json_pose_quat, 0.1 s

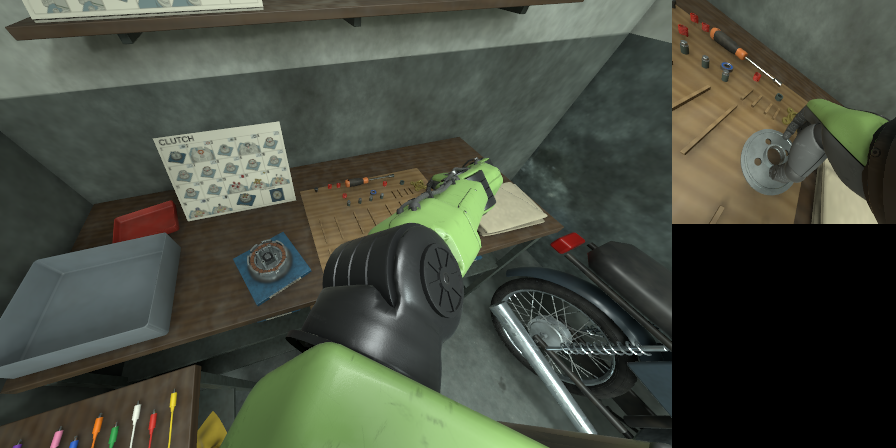R -16 -789 52, 1 3 -100, 68 -73 -1, 31, tips 15 15 124, 15 79 126, 7 43 74, -10 40 66. Base. Head -66 52. Camera 80 -69 679, 25 -56 -79, -91 -41 0
{"arm": {"position": [-0.016, -0.789, 0.052], "rotation": [0.011, -0.931, -0.364, -0.010], "gripper": 0.031, "thumb": [0.015, 0.015, 0.124], "index": [0.015, 0.079, 0.126], "middle": [0.007, 0.043, 0.074], "ring": [-0.010, 0.040, 0.066]}, "base": [0.000, 0.000, 0.000], "head": [-1.153, 0.909]}

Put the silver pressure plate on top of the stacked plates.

{"arm": {"position": [-0.016, -0.790, 0.048], "rotation": [0.007, -0.933, -0.360, -0.006], "ring": [-0.010, 0.040, 0.065]}}
